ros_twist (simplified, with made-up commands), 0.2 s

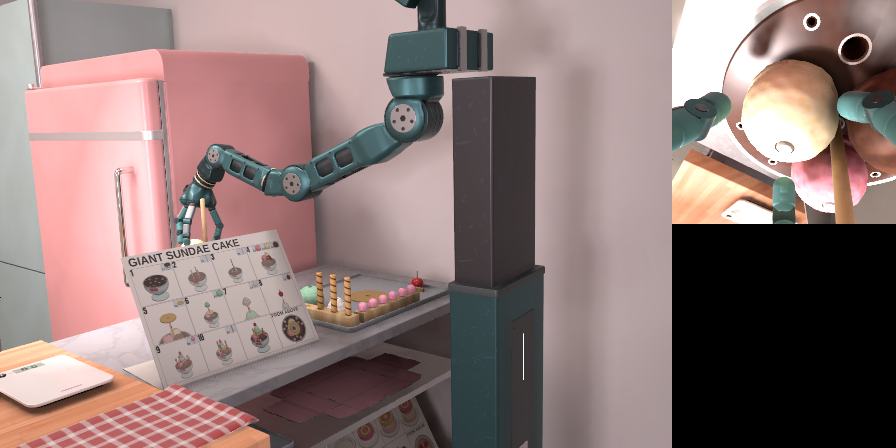R 712 126 225, 0 25 -97, -100 -3 0, 83, tips 0 -49 152, 43 25 153, -43 25 152. Base. Camera -756 1314 563, 62 -76 -16, -78 -63 -4

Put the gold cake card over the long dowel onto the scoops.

twist: {linear: {x: 0.005, y: -0.031, z: 0.063}, angular: {x: 0.18, y: 0.21, z: -0.32}}
gripper: {position: 0.107}
thumb: {thumb_x: 0.000, thumb_y: -0.056, thumb_z: 0.000}
index: {index_x: 0.046, index_y: 0.026, index_z: 0.000}
middle: {middle_x: -0.050, middle_y: 0.028, middle_z: 0.000}
cmd_vel: {linear: {x: 0.000, y: 0.000}, angular: {z: 0.00}}
